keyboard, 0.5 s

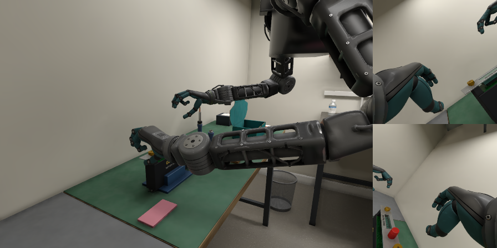R -27 175 923, -70 67 -26, -63 -75 -22, 50, tips 15 15 124, 24 79 125, 6 79 125, -10 41 66. L -132 235 609, -58 66 47, 51 75 -42, 50, tips 15 -14 124, 24 -79 125, 6 -79 125, -10 -40 66. Base. Camera 432, 0 24 97, 100 1 0

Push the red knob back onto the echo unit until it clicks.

R> r1 w1 x1 L> x1
